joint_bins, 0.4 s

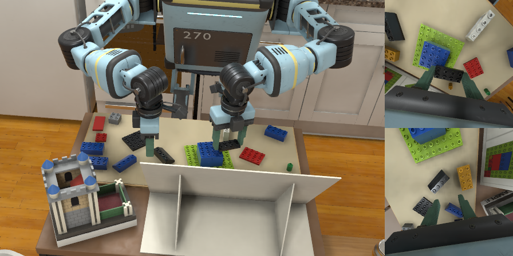R joints 109 28 -77 83 82 -98 -43, 574 -155 79, 0 0 -100, 99 12 0, 44. L joints 125 18 -99 84 98 -83 -93, 546 60 88, 1 -1 -100, -37 93 -1, 63. Torso joints 402. Base. Camera 1503 -31 956, -76 -1 -65, -6 100 5

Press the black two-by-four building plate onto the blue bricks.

124 162 129 119 127 137 98 103 121 103 130 99 125 127 101 123 128 128 128 128
